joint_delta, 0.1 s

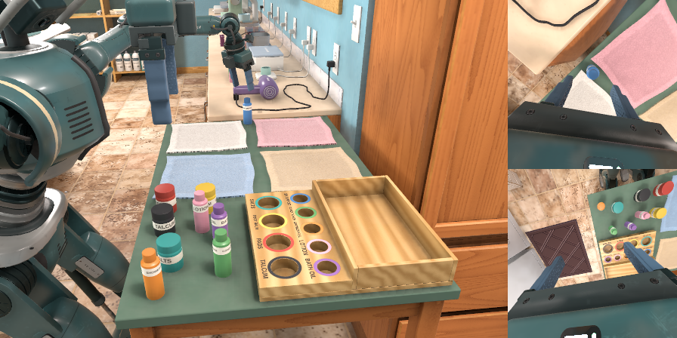R joints -4 127 35 99 -47 107 -151, 335 -344 373, 0 0 -100, 0 100 0, 110. L joints 123 70 -124 76 -86 80 39, 497 540 146, 18 11 -98, 57 -82 1, 70. Torso joints 372. Base. Camera 396 -853 522, 8 89 -45, 99 -11 -2

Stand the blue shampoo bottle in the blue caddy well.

L499501500501500499500497 B500500500
